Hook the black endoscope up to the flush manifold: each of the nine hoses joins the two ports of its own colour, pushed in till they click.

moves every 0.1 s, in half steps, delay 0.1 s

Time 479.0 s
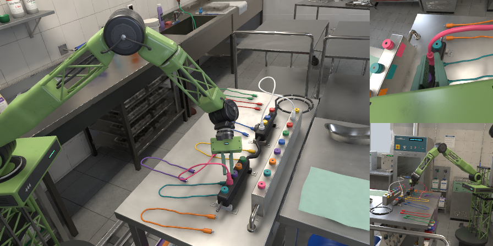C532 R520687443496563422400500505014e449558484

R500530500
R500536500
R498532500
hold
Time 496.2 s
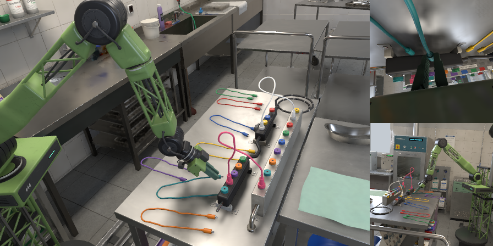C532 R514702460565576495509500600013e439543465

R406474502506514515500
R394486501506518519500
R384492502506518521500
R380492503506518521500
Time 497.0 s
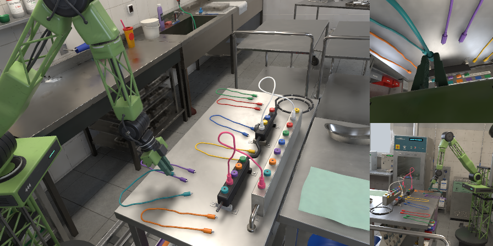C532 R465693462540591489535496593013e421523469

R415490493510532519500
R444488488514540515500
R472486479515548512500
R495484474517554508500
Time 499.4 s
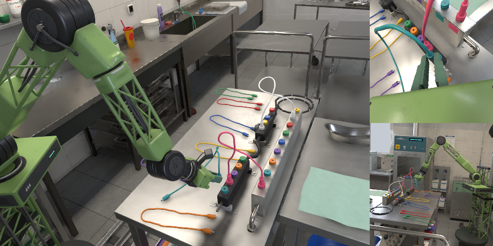C532 R515680437565566539552500414013e425534428

R514514497502502498500
hold
R500502500
hold
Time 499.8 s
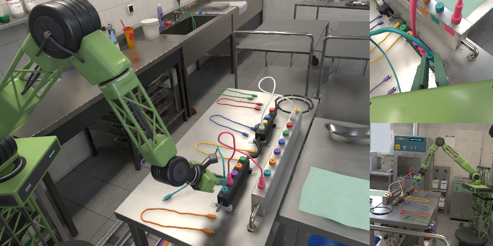C532 R518683436566564539550501413013e428538427

hold
hold
R500512500
R500526500498500500500
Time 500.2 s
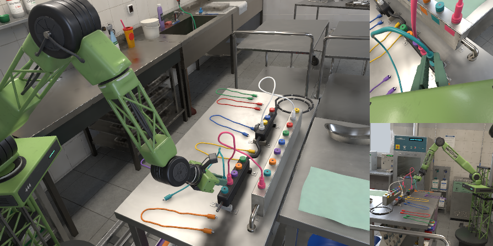C532 R518683436566564539550500413013e428538427

R500530500
R500524502
R500522500
R500528500
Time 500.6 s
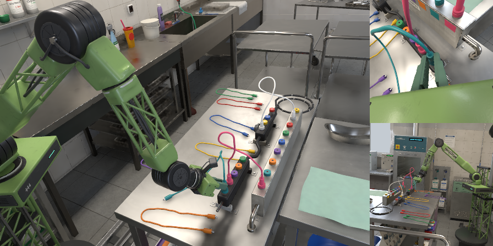C532 R518687436567564538550499413013e431541426

R500536500
R500540500
hold
R502532500
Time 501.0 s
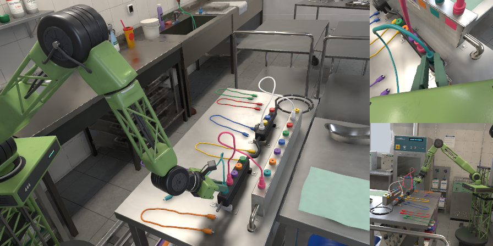C532 R518690436568562539550500414014e433544425

hold
hold
R500514498
R498502498
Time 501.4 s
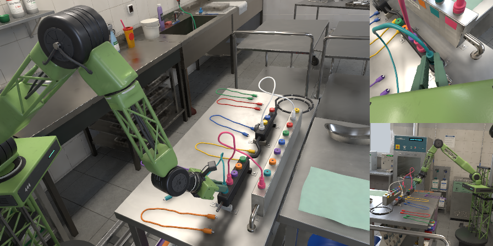C532 R518690436568562539550500414013e433544425

R498500498
hold
R500498498
hold
R500498498500500500515
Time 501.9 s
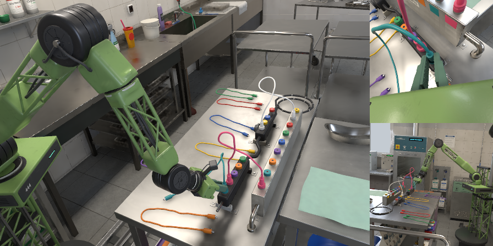C532 R517690436566564538550500413014e432543426

hold
hold
hold
R498500498
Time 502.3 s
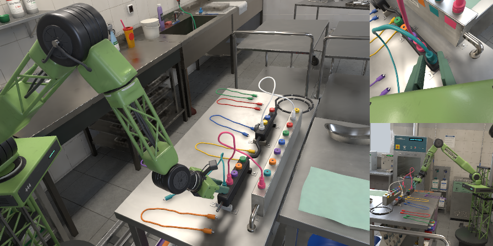C532 R517689435566564538550500413029e432543426

R494496497
R487488493
R475480491500500504500
R461474488501498508500
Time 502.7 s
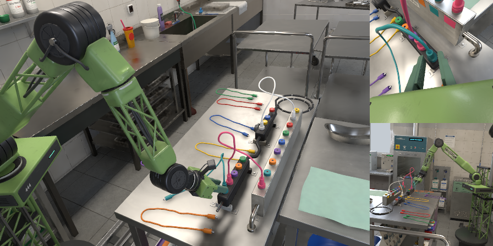C532 R515688435566564538550500413029e431541425

R449476495503496514500
R442484506504496522500
R438494521501496530500
R437502529498496536500
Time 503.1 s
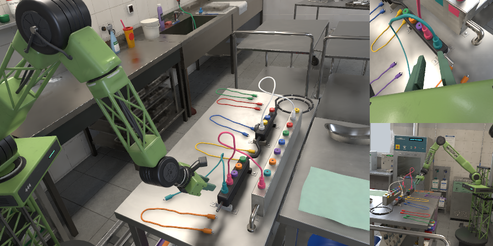C532 R504683434557571541551508415029e424534424

R437508531494496539500
R435510531490496537500
R435508531485498534500
R435508531481500530500
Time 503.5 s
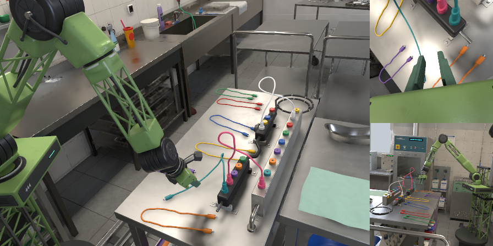C532 R490685441535586538550518415029e420527431

R439510529479500526500
R441510528480500524500
R446512526482500524500
R458516520486502524500
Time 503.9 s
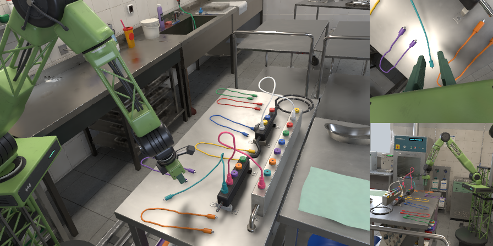C532 R477687447518595525546515413029e417522441

R469520513491502527500
R479526506493502529500
R484528502489502531500
R484528502485500532500
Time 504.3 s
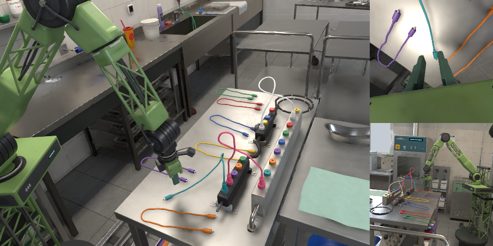C532 R471690449502598519543517411029e421524447

R486526499477500533500
R486526497471500531500
R488524497468498525500
R490520497470496519500
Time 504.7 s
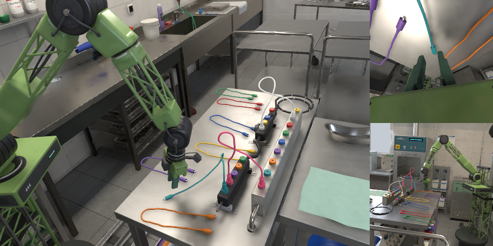C532 R468696449478598504539512409029e429532453

R494512497477498512500
R498508498485498508500
hold
hold
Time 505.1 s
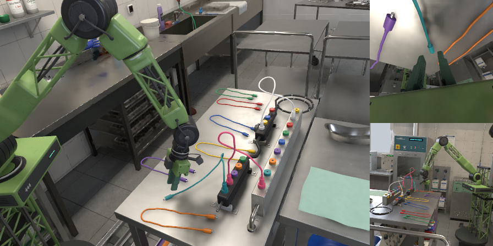C532 R466699449468594486540500408029e434537460

hold
hold
hold
R498500502
hold
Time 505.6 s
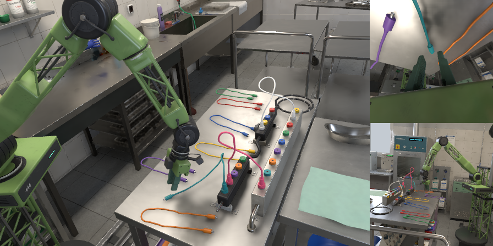C532 R466699449468594486540500408029e434537461

hold
hold
R494514499502500496500
R488530497503500492500
R485546493503500492500
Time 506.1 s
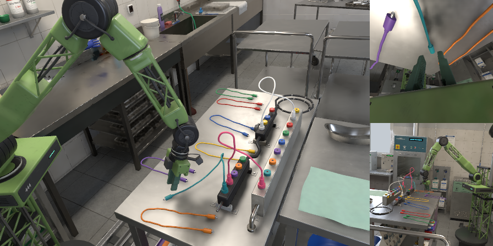C532 R466700449469594486540500408029e434537461

R483552494
R487546493502500498500
R491530495
R494514497
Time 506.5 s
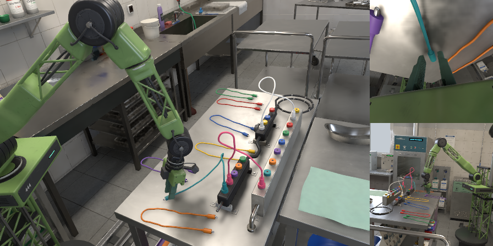C532 R463710448473595488540500408029e438542458

hold
hold
R500500500500500500471
hold
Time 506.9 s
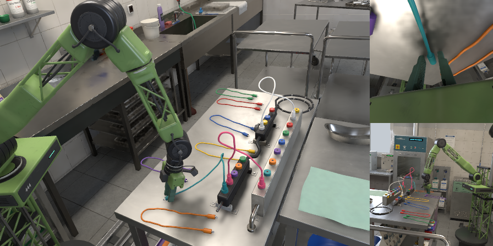C532 R462712447473596488540500408029e439543458

hold
hold
hold
hold
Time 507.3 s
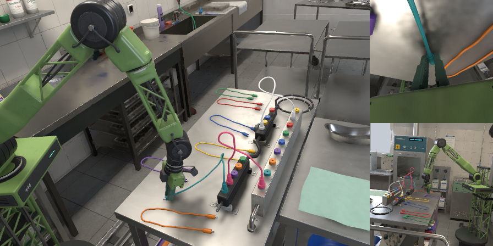C532 R462712447473596488540500408015e439543458

hold
hold
R500492500
R502484500
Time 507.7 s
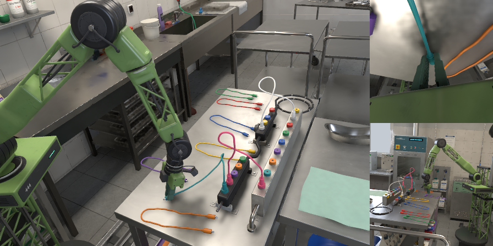C532 R462712447473596488540500408014e439543458

R506470501502504496500
R514458503503506490500
R529444505506512481500
R545438507509520471500
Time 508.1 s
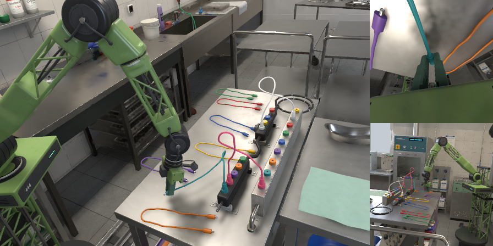C532 R464705448478597491537499407014e435538458

R561434510512528459500
R574430512511532451500
R577432510509532449500
R575438508507530451500
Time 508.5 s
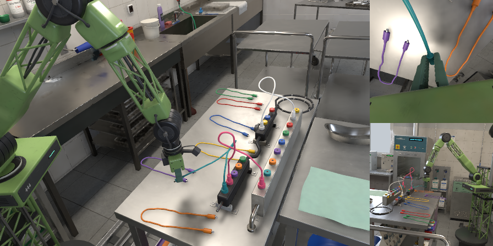C532 R478690450508600499516498401014e423525456

R571442507503528455500
R569442507500526458500
R581442508495528454500
R597440508491534451500
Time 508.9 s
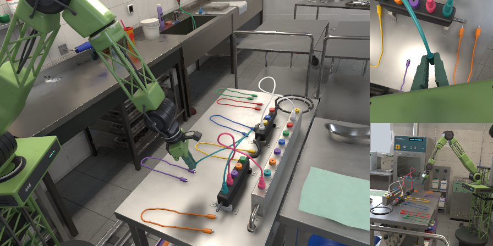C532 R494677451539592496495498400014e415518458

R611448508487536451500
R621462507485534453500
R627474507485534455500
R629482507483534457500
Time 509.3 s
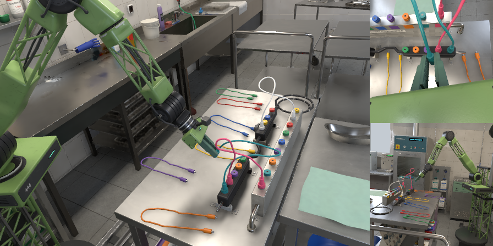C532 R518667453564572475468496405014e418520467

R627488499482536460500
R619496484482538462500
R603510465485536467500
R585522451487534475500
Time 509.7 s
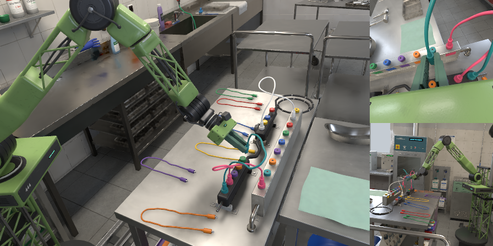C532 R544665450571549449443497418014e433536477

R563530451492526481500
R544534463495516488500
R526528477497508494500
R513522489
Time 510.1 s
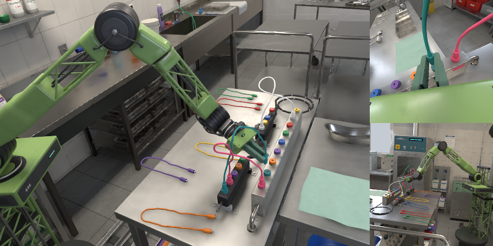C532 R556671441566538435430500429014e445553478

R504512496
hold
hold
hold
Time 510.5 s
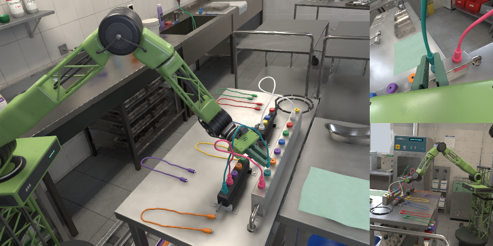C532 R557673440566537435429501429014e448556477

R500512500498500500500
R500522500
R500528500
R500526500
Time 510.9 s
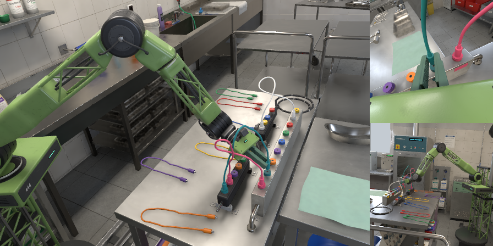C532 R557676440566537434429500429014e449558478

R500524500
R500530500
R500538500
R500546500
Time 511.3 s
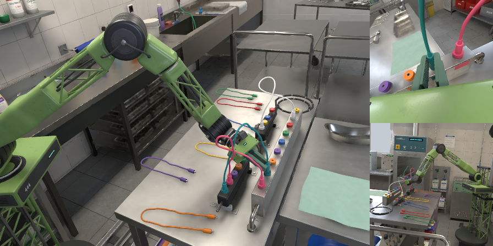C532 R557678440567535434429501429014e451561478

R500546498
R500538500
hold
hold
R500520500
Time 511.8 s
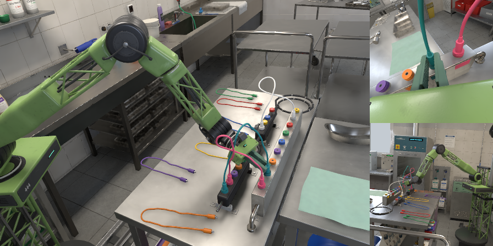C532 R557680440567533433429500429014e452563478

R498504500
R498500500
hold
hold
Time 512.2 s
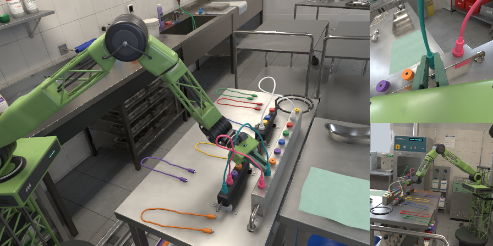C532 R557680440566536434429500429014e451561478

R498500500502500502514
hold
hold
hold
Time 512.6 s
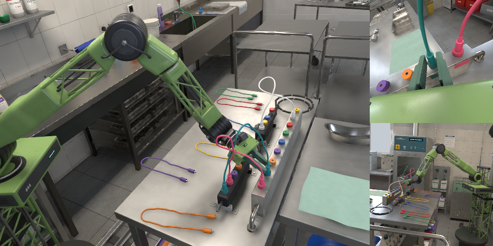C532 R557680440566537434429500429028e451561478

R498500502
R493496507
R486490516498498502500
R472482525496496504500
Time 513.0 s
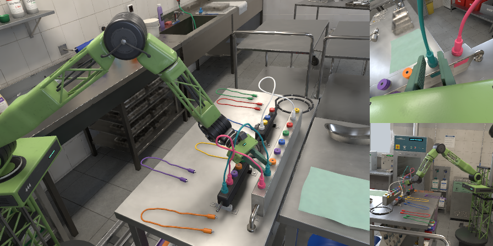C532 R556679441566537435429500429028e450560478

R461476528493492509500
R450472525484484520500
R445468516475474531500
R443464508468466540500
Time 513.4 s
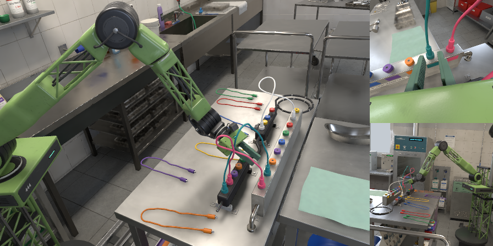C532 R547674447568539437437486423028e445552481

R444464500464460542500
R445466498462458544500
R445466496460456542500
R443464498460456540500
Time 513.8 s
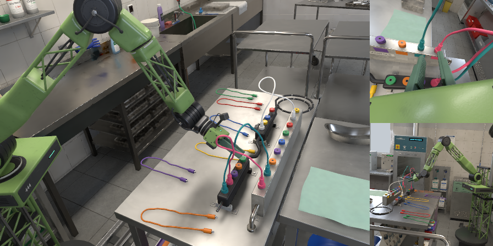C532 R535666447572545447472449419028e435538478

R443466496460456538500
R443464498460454536500
R443464498459454534500
R443464498459454534500
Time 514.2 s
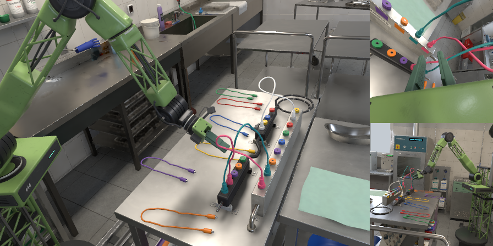C532 R522658446575551458516424437028e423525473

R445468496459454532500
R447472493457452531500
R451486491457452531500
R458510484457452531500
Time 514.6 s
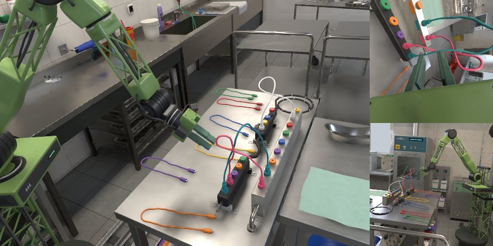C532 R511652446575556466548418470028e411514468

R467536477455452531500
R477560470455452531500
R482576466455454529500
R484584463455452529500
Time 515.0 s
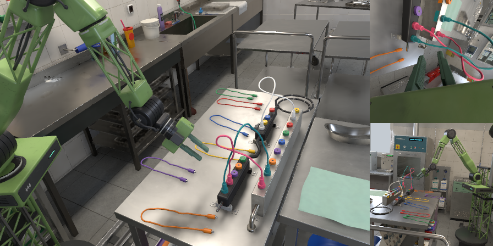C532 R503661440572564473569432524028e410513462

R482586464457450529500
R482584464459450528500
R484584463459448528500
R484584463461448526500
